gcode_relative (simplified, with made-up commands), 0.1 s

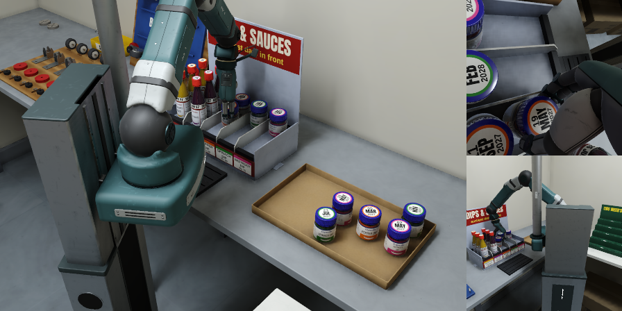R 151 518 146, -6 39 -92, 2 -92 -40, 48, tips 16 16 124, 24 78 125, 6 79 125. Base. Camera 390 -868 963, -14 80 -58, 99 15 -3

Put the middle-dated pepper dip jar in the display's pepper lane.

G91 G1 X0.0 Y0.0 Z0.0 A0.0 B0.0 C0.0 S33.0
M100 (thumb) -0.4 -4.3 1.0
M100 (index) 0.6 2.7 0.6
M100 (middle) 0.0 2.3 0.6
